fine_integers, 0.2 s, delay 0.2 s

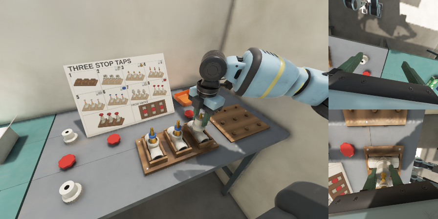R 504 -295 907, 1 0 -100, -98 -20 -1, 34. L 349 260 996, 0 0 -100, 0 100 0, 110. Base. Camera 217 -33 1246, 73 -29 -62, -37 -93 0
50446,-29539,90668,-24367,19811,-115,3414,34890,25985,99567,0,31411,1,11000,0,0,0

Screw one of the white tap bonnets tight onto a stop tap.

50477,-29452,90664,-14114,28055,7,0,34881,26019,99530,1,31415,-3,11000,18,-13,3
